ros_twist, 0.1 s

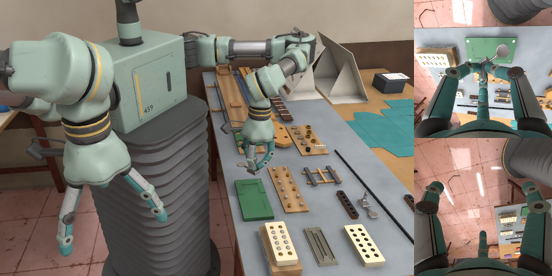R 377 -396 337, 0 0 -100, 0 100 0, 142, tips 0 -82 147, 71 41 147, -71 41 147. L 402 61 149, 4 -11 -99, -94 34 -8, 8, tips 0 12 145, 10 -6 146, -11 -5 146. Base. Camera 719 -593 709, -50 67 -55, 81 58 -2

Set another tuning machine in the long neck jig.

right_twist: {linear: {x: 0.000, y: 0.000, z: 0.000}, angular: {x: 0.00, y: 0.00, z: 0.00}}
right_gripper: {position: 0.142}
right_thumb: {thumb_x: 0.000, thumb_y: 0.000, thumb_z: 0.000}
right_index: {index_x: 0.000, index_y: 0.000, index_z: 0.000}
right_middle: {middle_x: 0.000, middle_y: 0.000, middle_z: 0.000}
left_twist: {linear: {x: 0.000, y: 0.000, z: 0.000}, angular: {x: 0.00, y: 0.00, z: 0.00}}
left_gripper: {position: 0.000}
left_thumb: {thumb_x: 0.000, thumb_y: 0.000, thumb_z: 0.000}
left_index: {index_x: 0.000, index_y: 0.000, index_z: 0.000}
left_middle: {middle_x: 0.000, middle_y: 0.000, middle_z: 0.000}
cmd_vel: {linear: {x: -0.002, y: 0.000}, angular: {z: 0.54}}
